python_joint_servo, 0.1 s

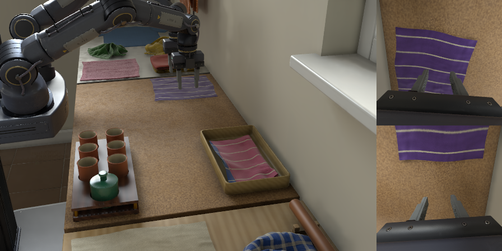R joints -3 63 22 59 -42 71 -55, 613 -78 98, 0 0 -100, 100 -4 0, 51. L joints -4 61 15 59 -35 69 -65, 619 104 98, 0 0 -100, -100 4 0, 48. Torso joints 523. Base. Camera 251 -1502 676, 22 86 -45, 97 -25 -1
right.servo_j([-0.061, 1.103, 0.381, 1.033, -0.727, 1.240, -0.964])
right.gripper.move(0.051)
left.servo_j([-0.066, 1.071, 0.265, 1.027, -0.617, 1.206, -1.134])
left.gripper.move(0.048)
torso.move(0.523)
base.move(0.000, 0.000, 0.000)

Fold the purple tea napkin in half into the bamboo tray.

right.servo_j([-0.123, 1.159, 0.374, 0.954, -0.718, 1.268, -0.924])
left.servo_j([-0.014, 1.067, 0.267, 1.001, -0.618, 1.217, -1.215])
left.gripper.move(0.052)
